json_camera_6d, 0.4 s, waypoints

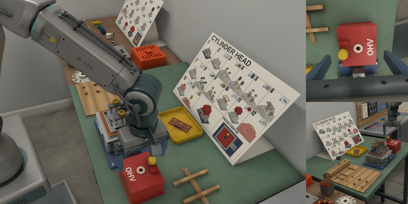R -30 153 630, -4 75 66, -91 25 -34, 110. Base. Camera 1454, 5 -75 -66
{"arm": {"position": [-0.030, 0.153, 0.630], "rotation": [0.422, 0.612, -0.669, -0.906, 0.247, -0.344], "gripper": 0.110}, "base": [0.000, 0.000, 0.000]}

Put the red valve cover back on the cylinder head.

{"arm": {"position": [-0.035, 0.210, 0.679], "rotation": [0.421, 0.611, -0.670, -0.906, 0.248, -0.343], "gripper": 0.110}, "base": [0.000, 0.000, 0.000]}
